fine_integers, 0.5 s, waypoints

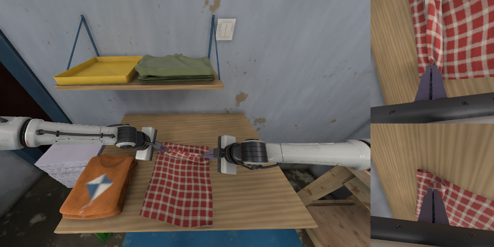R 499 -106 900, 53 31 -79, -84 10 -53, 2. L 553 114 880, 47 -29 -83, -85 11 -52, 3. Base. Head 0 40. Camera 155 0 1384, 77 0 -64, 0 -100 0
49940,-10574,90048,-17553,17682,-2073,163,55341,11428,88044,-18091,21882,-8084,254,0,0,0,-11,6996

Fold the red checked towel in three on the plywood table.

55044,-11264,93766,-17316,17555,-2737,0,58935,11031,90171,-17765,21677,-8579,312,-5,0,0,-8,6996
